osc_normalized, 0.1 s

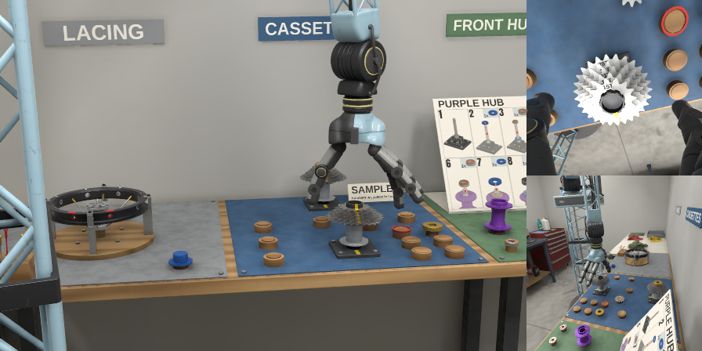R 570 268 118, -1 -1 -100, 85 -53 0, 152, tips 0 -90 177, 30 124 157, 0 87 178, -30 124 157. Base. Camera -48 -920 489, 32 92 -24, 94 -33 -2

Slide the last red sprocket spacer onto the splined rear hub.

[0.000, 0.002, 0.015, 0.000, 0.000, 0.000, -0.80, 0.000, 0.023, 0.003, 0.000, 0.000, 0.000, 0.000, -0.022, 0.003, 0.000, 0.000, 0.000, 0.000, 0.000, 0.000]
